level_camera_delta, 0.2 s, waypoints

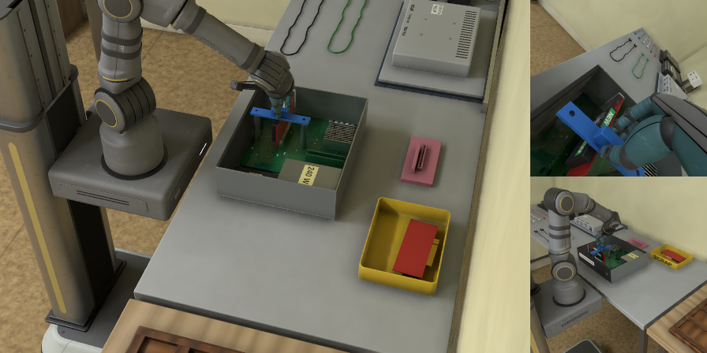R 21 1093 1368, 0 100 2, 33 -1 94, 10, tips 13 28 105, 18 49 106, 3 50 105. Base. Camera 1201, -1 69 73, 100 1 0

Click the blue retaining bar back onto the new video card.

R500506500500500500490t501511496i499491497m500497499 B500500500
